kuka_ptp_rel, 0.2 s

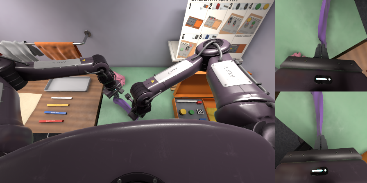R joints 83 17 -111 127 -69 -29 153, 277 -7 126, 14 14 -98, 69 -73 0, 2. L joints 86 35 -107 105 -69 -2 22, 404 111 123, -9 -8 -99, -68 73 0, 2. Torso joints 800. Base. Head -6 62. Camera 119 -4 712, 47 -5 -88, -10 -99 0

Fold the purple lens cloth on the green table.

R: PTP_REL {A1 -0.33, A2 3.61, A3 -1.27, A4 -0.80, A5 2.62, A6 -0.44, A7 -5.20}
R: GRIP(1.4)
L: PTP_REL {A1 -1.05, A2 -3.33, A3 0.05, A4 -4.33, A5 0.65, A6 0.34, A7 -0.82}
L: GRIP(0.0)
